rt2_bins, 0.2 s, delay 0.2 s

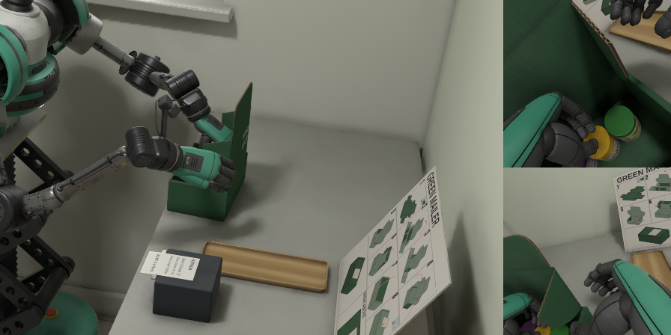R 553 -155 152, 8 82 -57, 99 -10 0, 55, tips 15 14 124, 21 85 124, 4 84 125, -12 84 122, -28 84 109. L 538 -8 64, 0 -1 -100, -99 15 0, 7, tips 16 -36 124, 21 -58 125, 4 -58 125, -12 -59 122, -28 -61 109. Base. Camera 793 -1751 975, -9 89 -45, 98 15 11

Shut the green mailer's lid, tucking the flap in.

0 128 127 128 128 128 128 107 128 128 128 128 128 128 128 128 128 128 128 128 128 128 128 128 128 128 128 128 128 219 127 128 129 128 128 128 128 128 128 128 128 128 128 128 128 128 128 128
